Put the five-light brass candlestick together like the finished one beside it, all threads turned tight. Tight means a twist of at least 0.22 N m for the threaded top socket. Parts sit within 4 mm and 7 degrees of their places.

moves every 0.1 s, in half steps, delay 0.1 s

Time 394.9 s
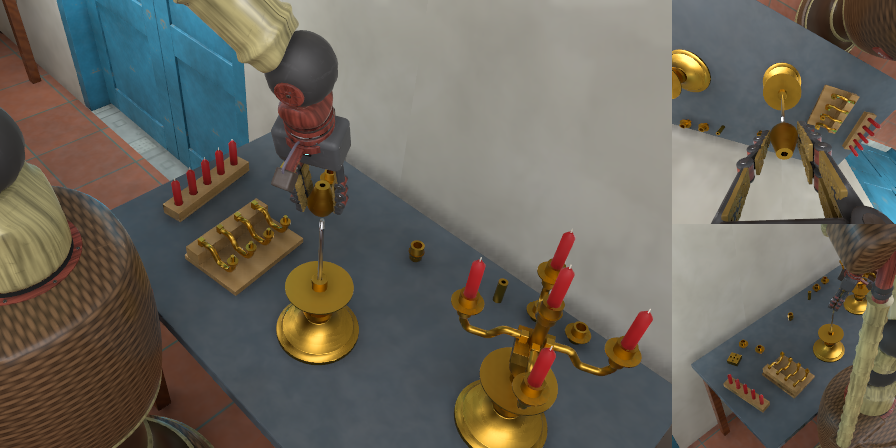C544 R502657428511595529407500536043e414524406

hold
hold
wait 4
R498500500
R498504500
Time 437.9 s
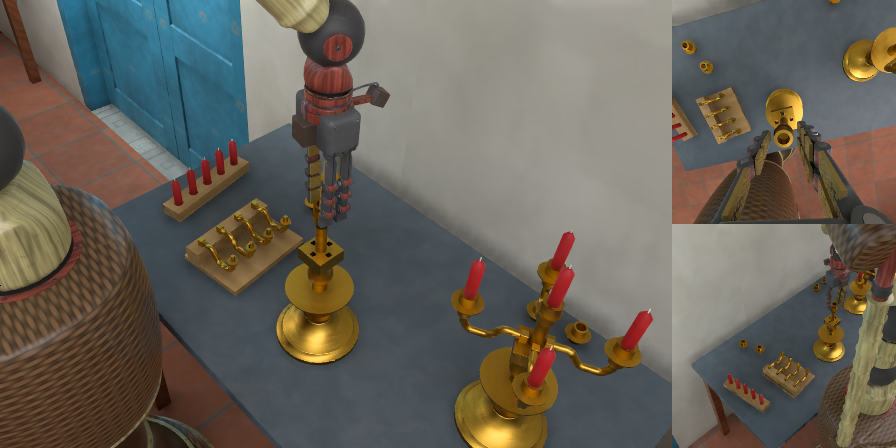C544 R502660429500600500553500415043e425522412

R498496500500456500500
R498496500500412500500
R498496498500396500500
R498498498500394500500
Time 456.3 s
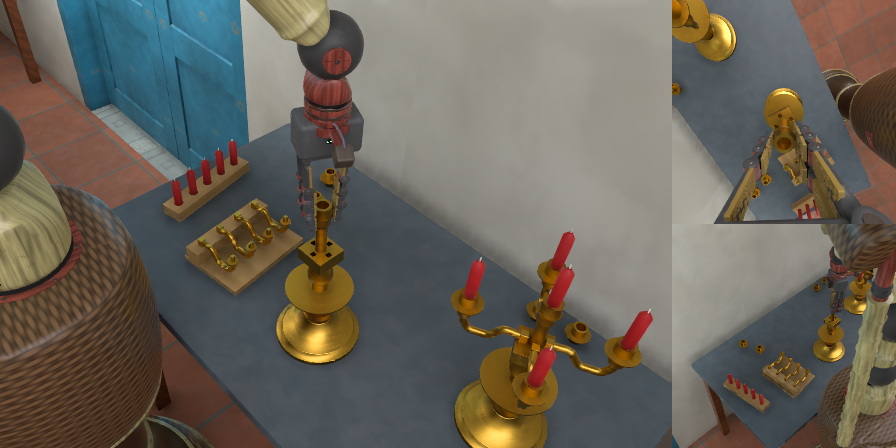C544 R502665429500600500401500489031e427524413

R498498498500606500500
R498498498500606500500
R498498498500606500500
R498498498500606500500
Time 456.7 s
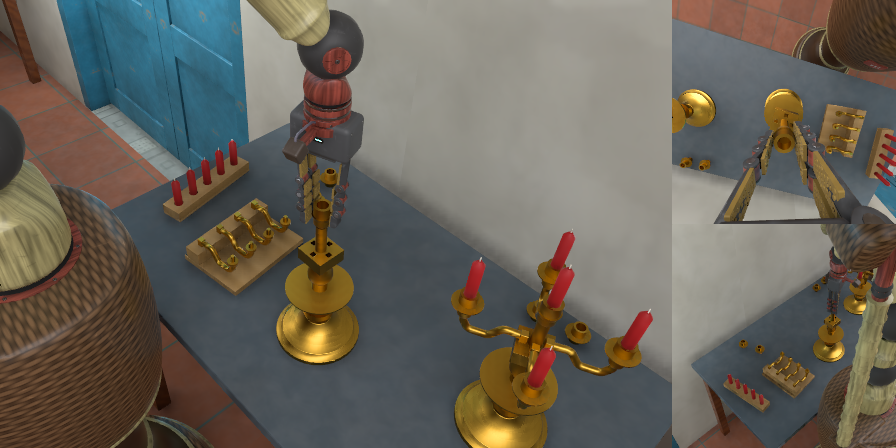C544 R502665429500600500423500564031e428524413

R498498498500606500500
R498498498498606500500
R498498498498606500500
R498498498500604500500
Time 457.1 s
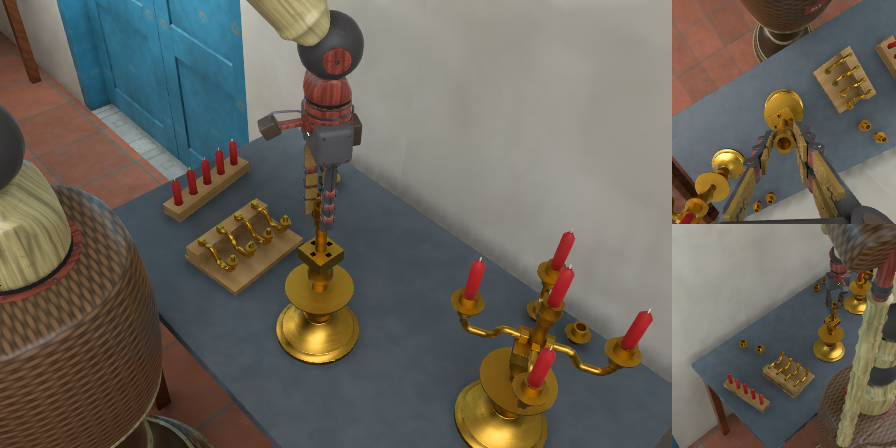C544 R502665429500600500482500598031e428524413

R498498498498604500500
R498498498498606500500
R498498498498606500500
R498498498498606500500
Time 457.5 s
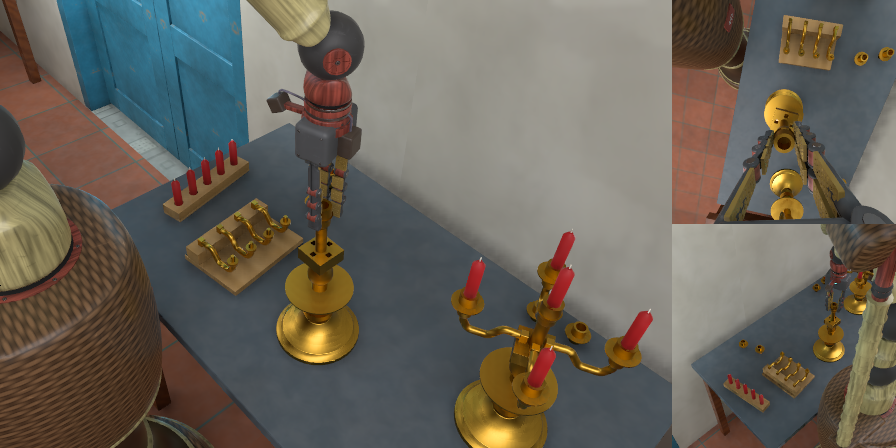C544 R502665429500600501565500576031e428524413

R498498498498606500500
R498498498498606500500
R498498498498606500500
R498496498498606500500
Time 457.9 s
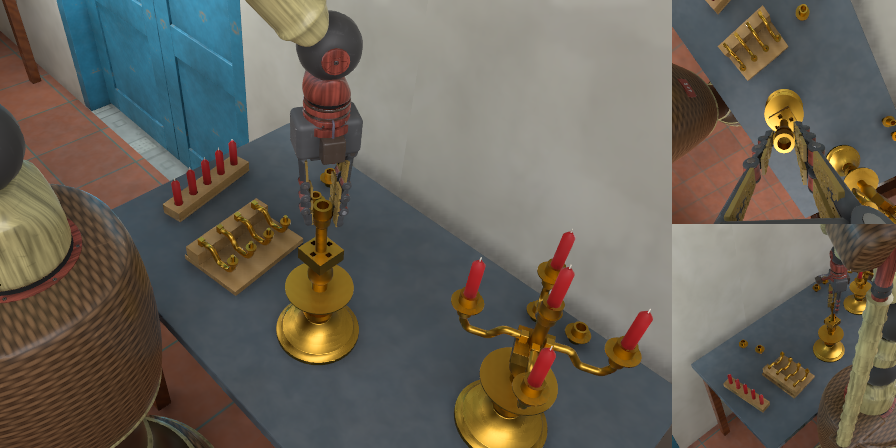C544 R502665429501600500600499506031e427524413

R498496498498606500500
R498496498500606500512
R498496498500606500500
R498496498500598500500
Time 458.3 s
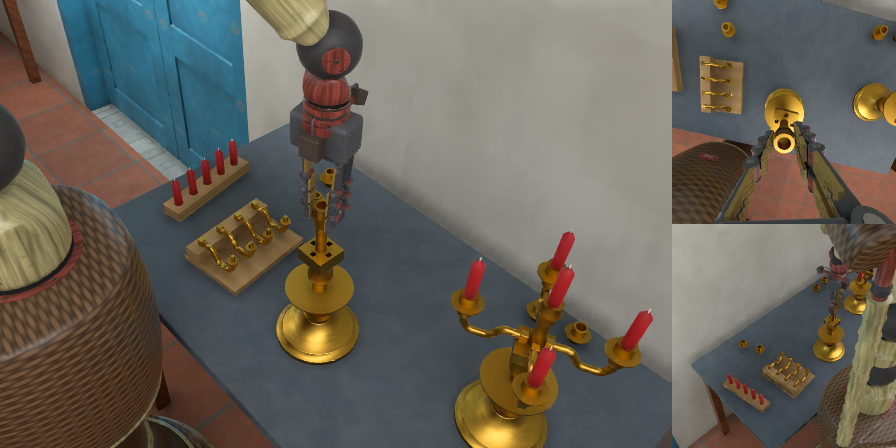C544 R502665429501600500580500440031e427524413

R498496498500560500500
R500498498500522500500
R500498500
hold
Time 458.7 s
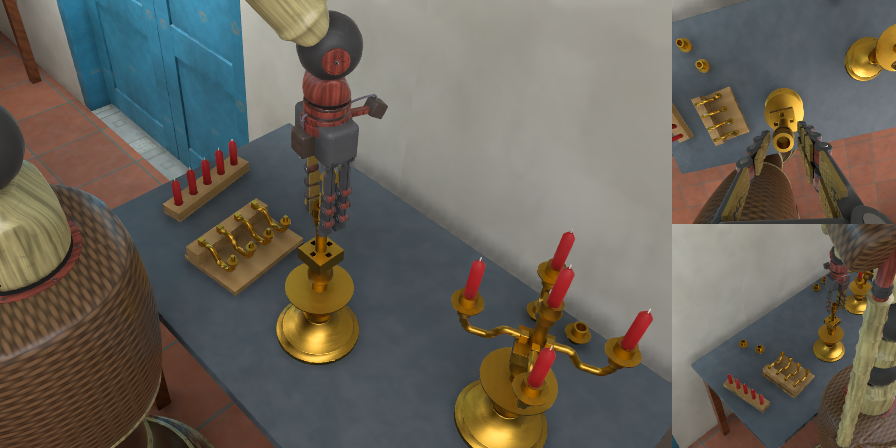C544 R502665429500600500553500415044e428524413

hold
hold
R496496499500454500500
R498496498500410500500
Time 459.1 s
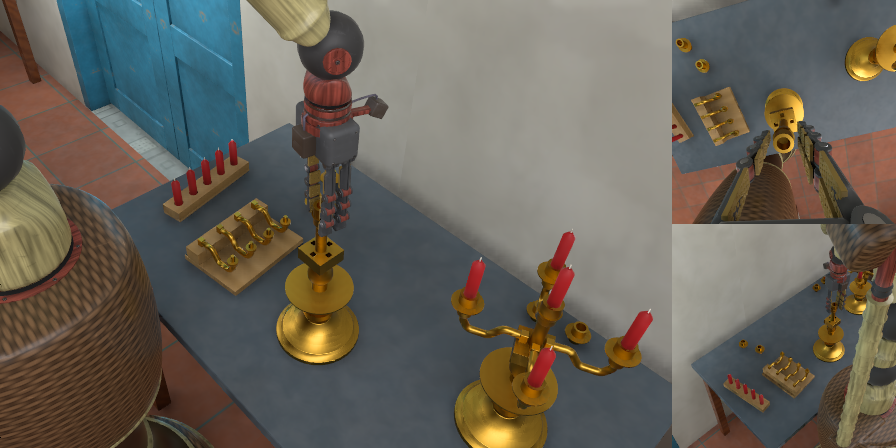C544 R502665429500600500564500423044e428524413

R498498500500394500500
R498498500500392500500
R498496498500392500500
R498496498502394500500
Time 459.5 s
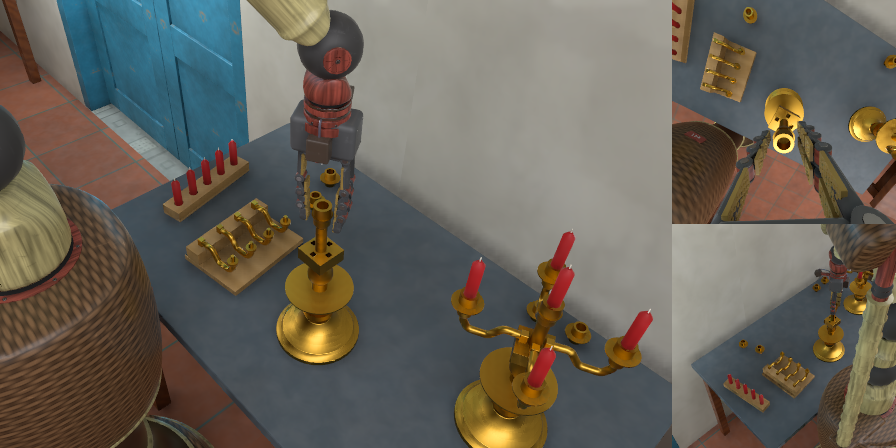C544 R502665429500600500600500493044e428524413

R498496498502394502500
R498498498500392500500
R498498500500392500500
R496498501500392500500
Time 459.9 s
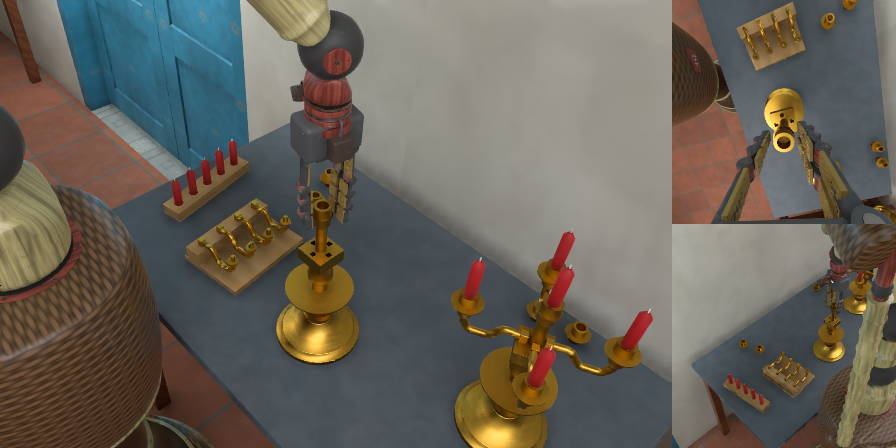C544 R502665429500600500574500567044e428524413

R498496498500392500500
R498496498500392500500
R498496498502394500500
R498498500502394500500
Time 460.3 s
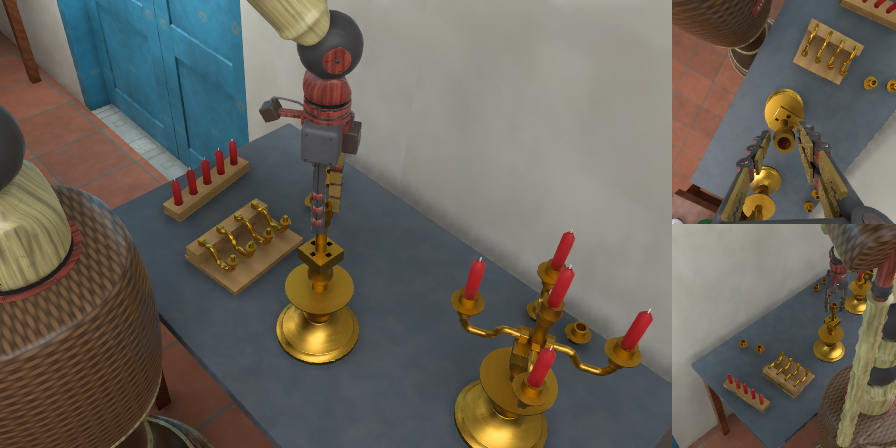C544 R502665429500600500512500599044e428524413

R498498498500392500500
R498496498500392500500
R498496500500392500500
R498496500500392500500
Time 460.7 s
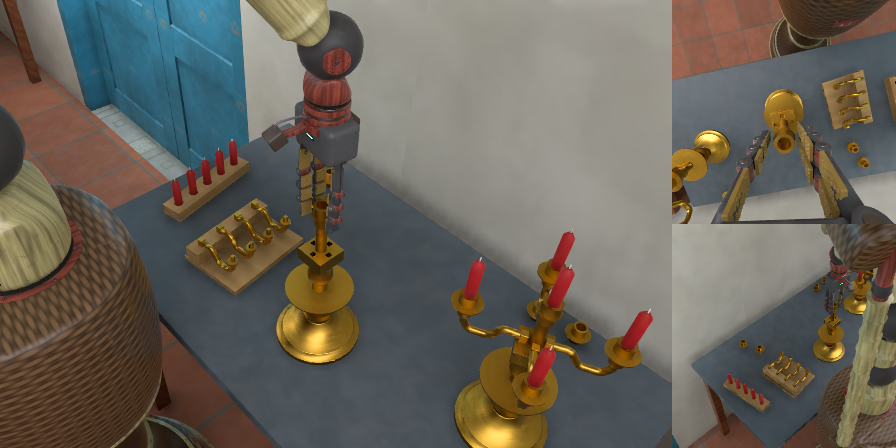C544 R502665429500600500429500570044e428524413

R498498500500394500500
R498498498502394500500
R498498498502392500500
R498496498500392500500
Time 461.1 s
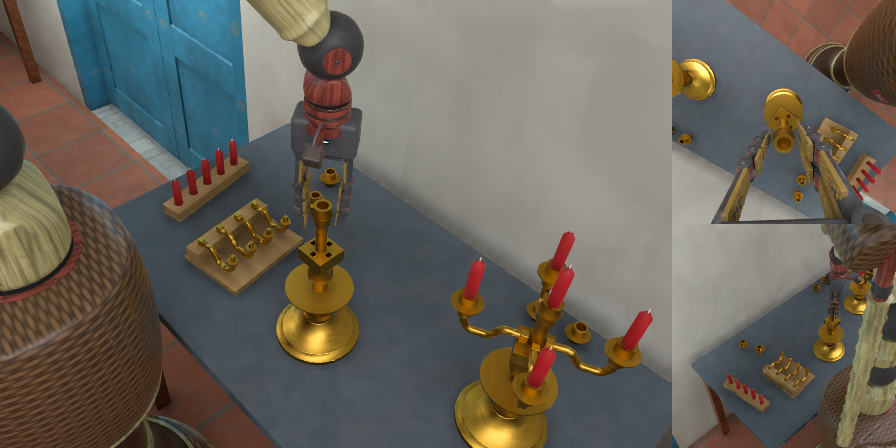C544 R502665429500600500400500507044e428524413

R498496500500392500500
R498496500500394500460
R498498498500394500460
R498498498502400500460
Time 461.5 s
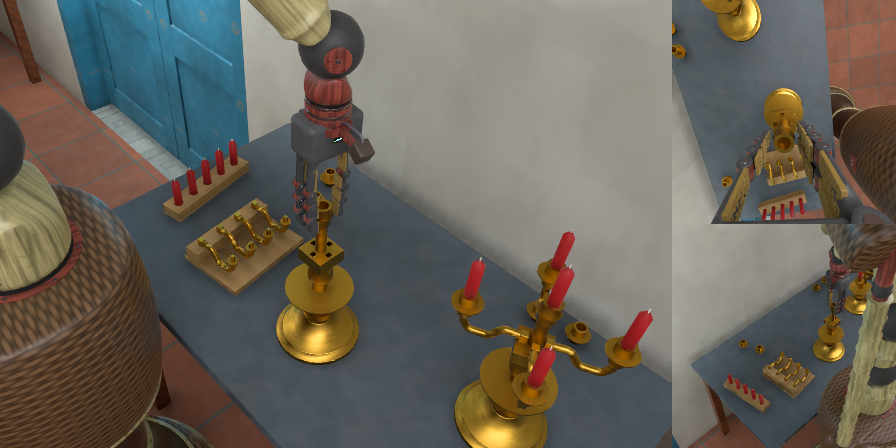C544 R502665429500600500433500425044e428524413

R498498498502438500500
R498496498500478500500
R498496500500496500461
hold
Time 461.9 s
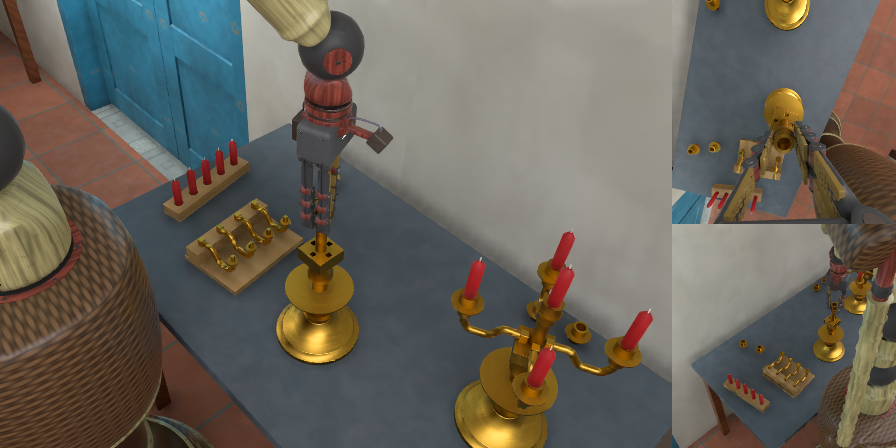C544 R502665429500600500457500410032e428524413

hold
hold
R498496498500546500500
R498496498500592500500
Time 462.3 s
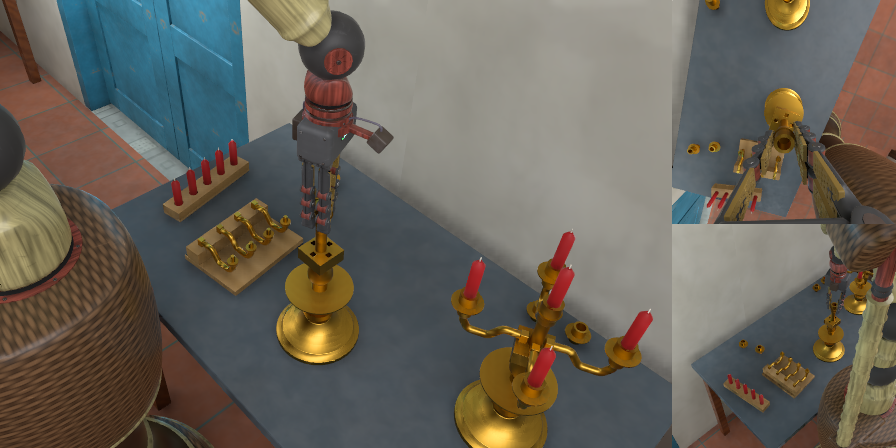C544 R502665429500600500453500412031e428524413

R498496498500608498500
R498496498498608500500
R498496498498608500500
R498496498500608500500
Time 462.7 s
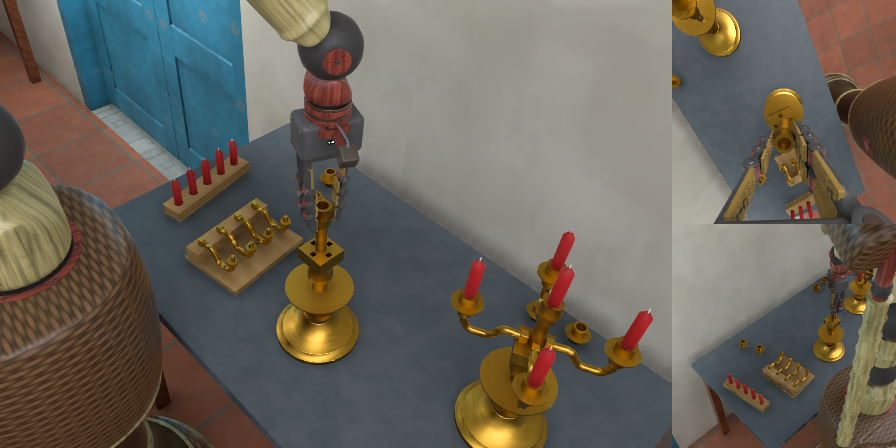C544 R502665429500600500404500473031e428524413

R498496498500608500500
R498496500500608500500
R498496500498608500500
R498496500498608500500
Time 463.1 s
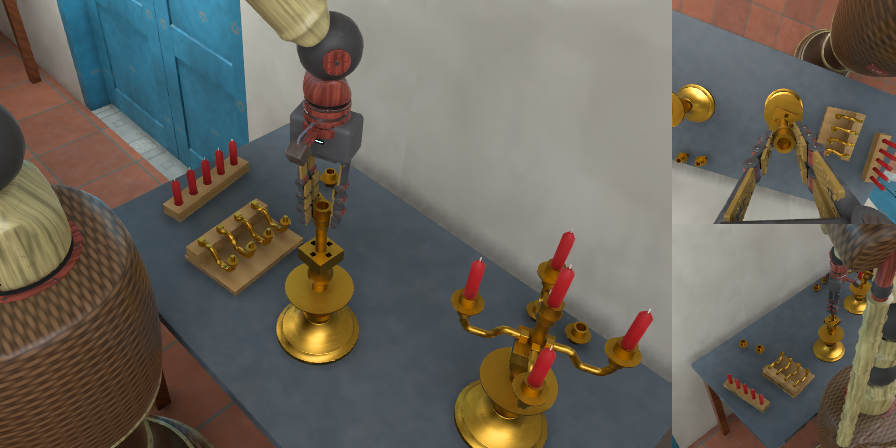C544 R502665429500600500420500560031e428524413

R498496498500608500500
R498496498500608498500
R498496498500608498500
R498496498498608500500
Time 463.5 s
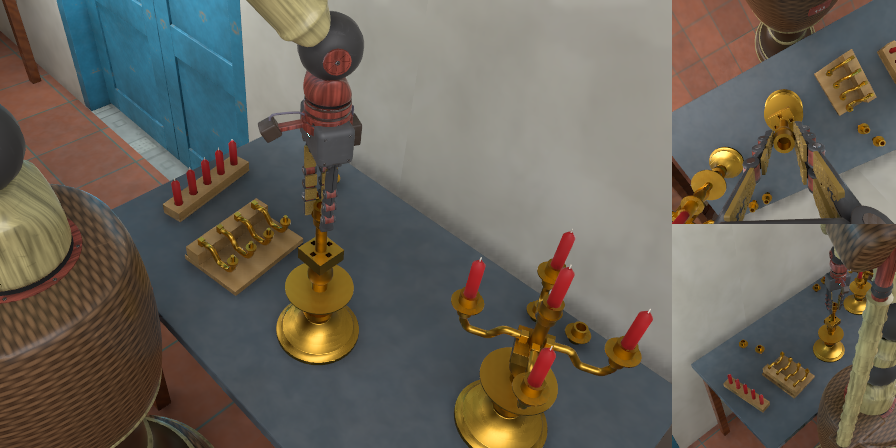C544 R502665429500600500478500598031e428524413

R498496498498608500500
R498496498498604500500
R498496498498582498500
R500496498498560500500
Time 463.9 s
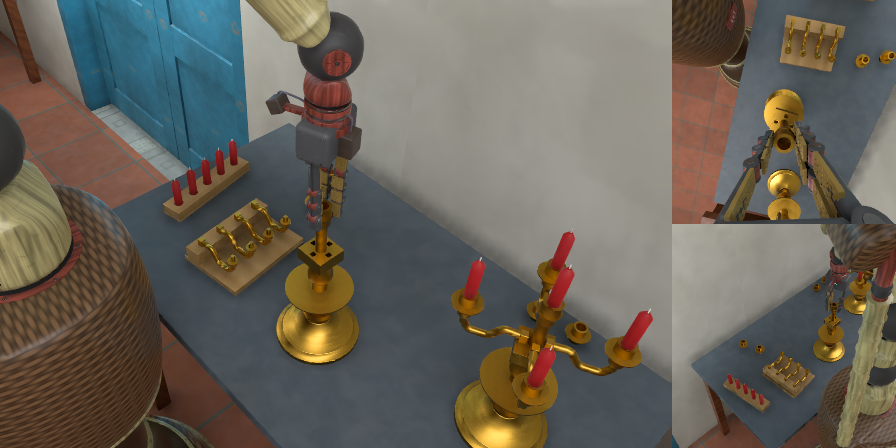C544 R502665429500600501553499585031e428524413

R500496498498548500500
R500496498498546500500
R498496498498546500500
R498496498498546500500
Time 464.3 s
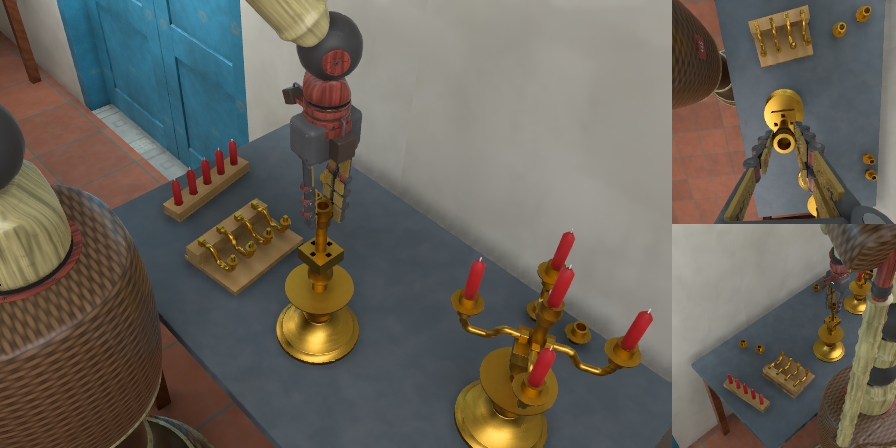C544 R502665429500600500583500556031e428524413

R498496498500546500500
R498496498500542500500
R498496498500526500500
R498496498500510500500
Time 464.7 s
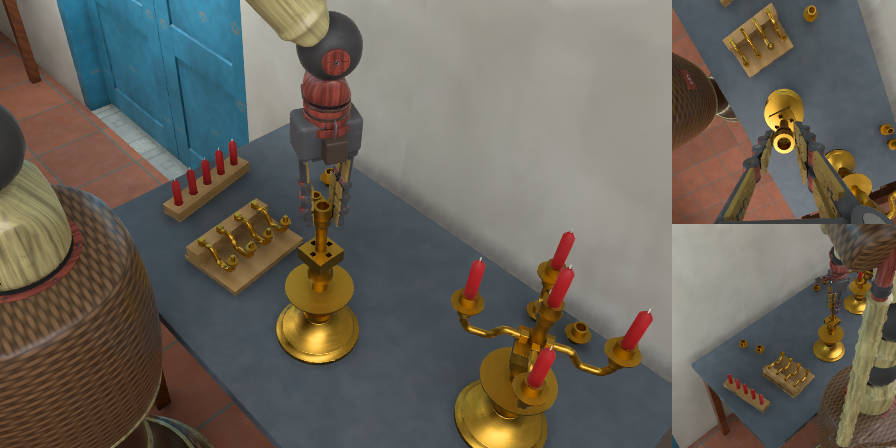C544 R502665429500600500595500530031e428524413

hold
hold
R498496498500522500500
R498496498500544500500
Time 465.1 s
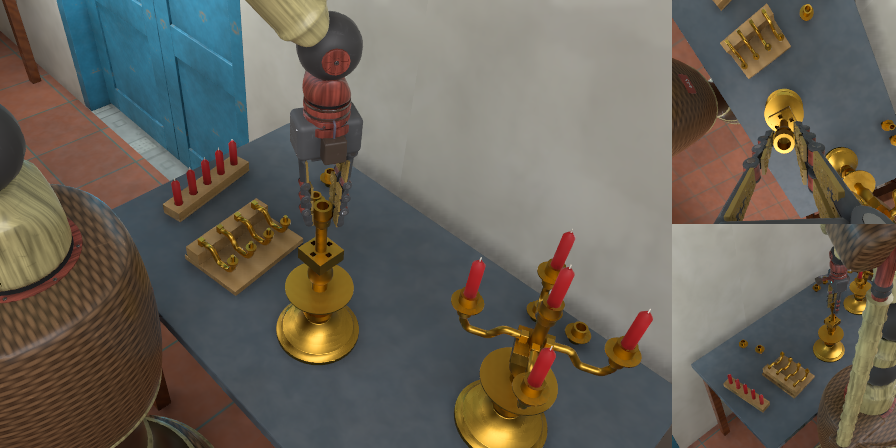C544 R502665429500600500597500524031e428524413

R498496498498550500500
R498496498498548500500
R498496498500530500500
hold
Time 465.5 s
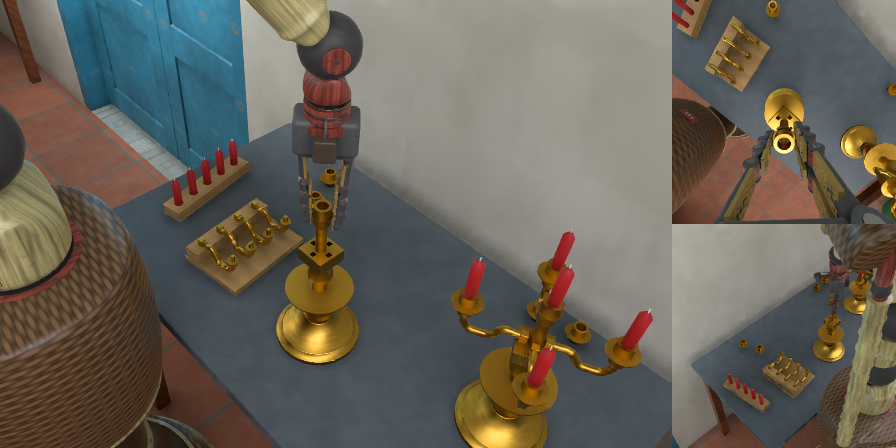C544 R502665429500600500600500493031e428524413

hold
R498496498500512500500
R498496498500524500500
R498496498500528500500
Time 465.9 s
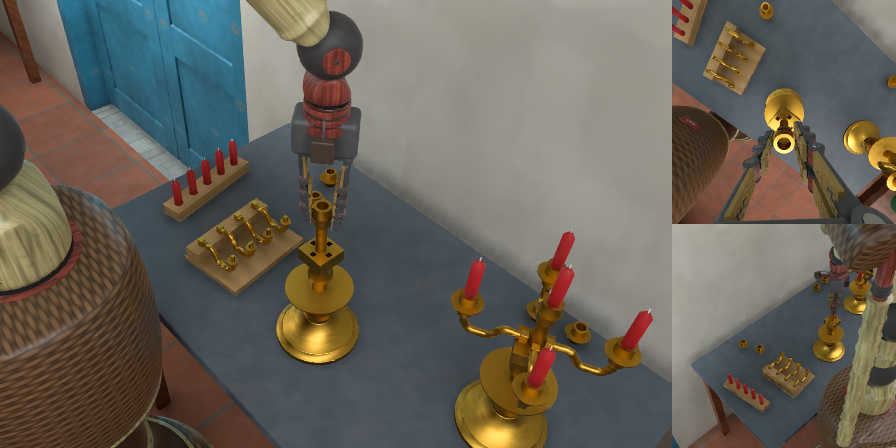C544 R502665429500600500599500487031e428524413

R498496498500524500500
R498496498500516500500
hold
hold
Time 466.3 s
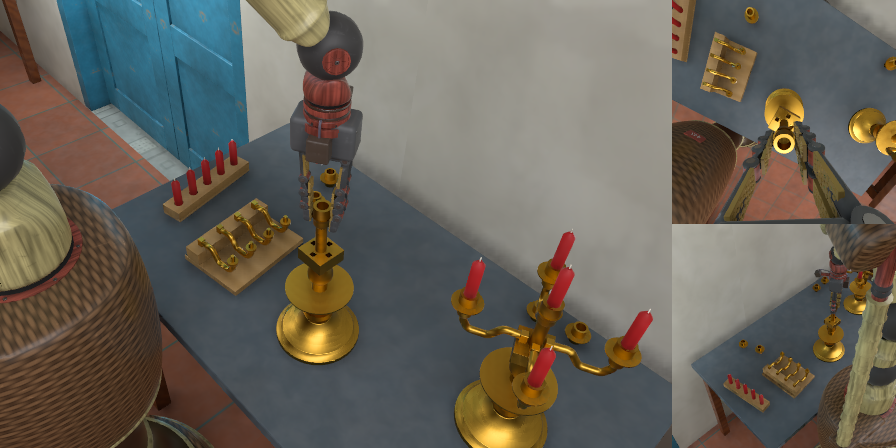C544 R502665429500600500596500474031e428524413

R498496498500502500518
hold
hold
hold
hold
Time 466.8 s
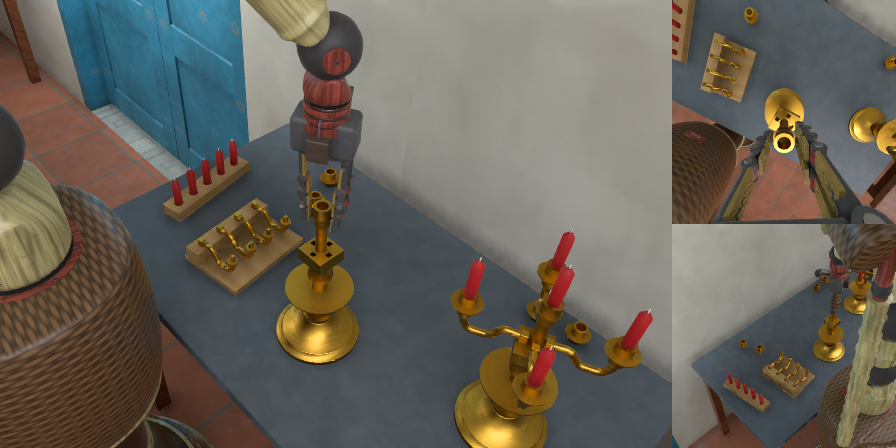C544 R502665429500600500596500473043e428524413

hold
hold
hold
R498470498
R494444501500494500478
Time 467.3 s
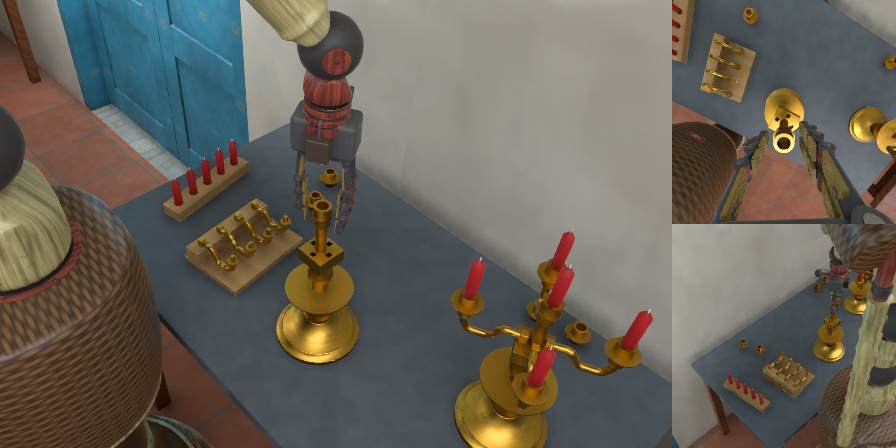C544 R502665429500600500596500473050e428524413

R486434509498472500500
R476444520496448501500
R475460526496436501500
R471476527496430501500
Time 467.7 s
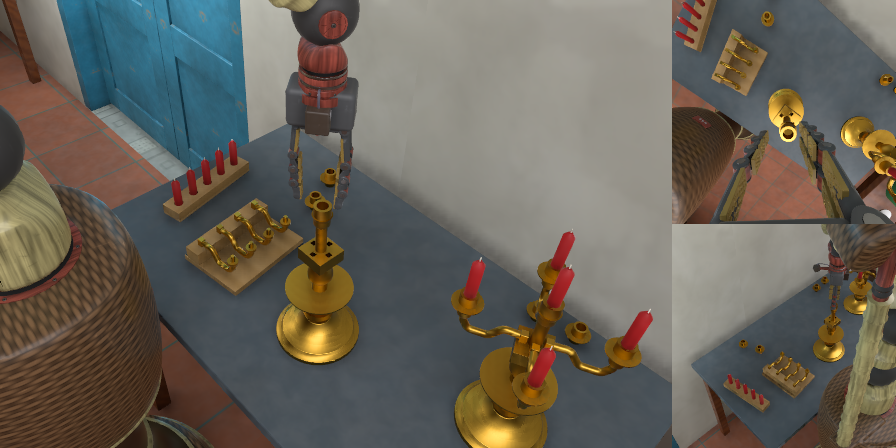C544 R500653431501600499600499493049e419520412

R471482527498428500500
R471482527498428500500
R471488525498430498500
R471496525498430498500
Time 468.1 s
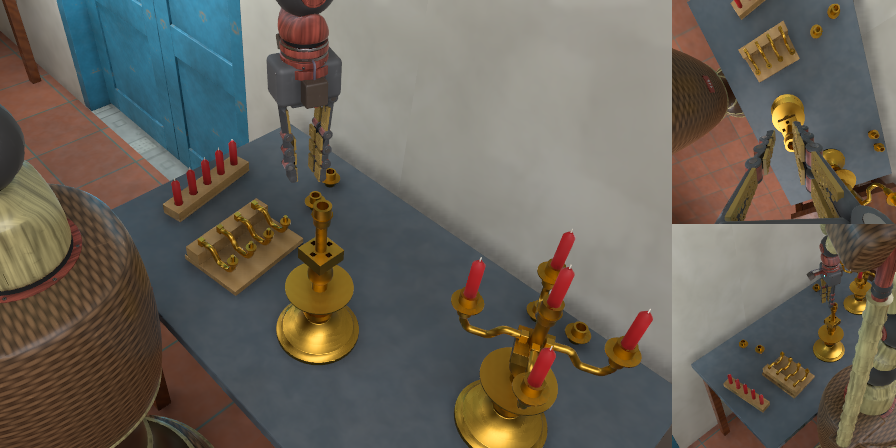C544 R494649438502600496589500546028e413518412

R473504527498428498500
R471512527498428498500
R471522527499428496500
R471530525499430496500
